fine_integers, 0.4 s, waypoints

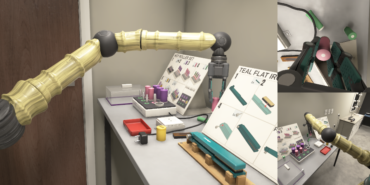R 481 -924 974, -15 1 -99, -9 -100 0, 27. Camera -579 -791 1240, 96 18 -23, 18 -98 1
48105,-92407,97399,-31214,1369,2443,2740

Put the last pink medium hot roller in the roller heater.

48242,-92465,98580,-31211,1362,2438,0
